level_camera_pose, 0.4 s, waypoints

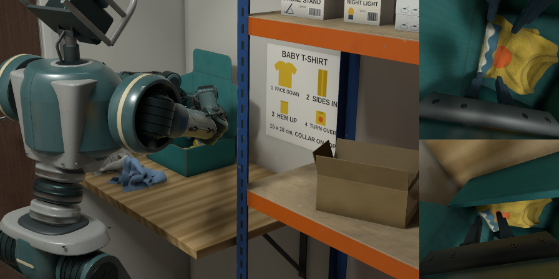R -1 667 2025, 7 86 50, -83 33 -45, 32. L -69 670 2112, 33 93 15, -72 36 -59, 30. Base. Camera 754, 0 31 95, 100 1 0
R500667756507586550417533455032 L483668778533593515428536441030 B500500500

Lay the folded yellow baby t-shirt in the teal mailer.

R502648745496592540417519447032 L481681774524596513425526440010
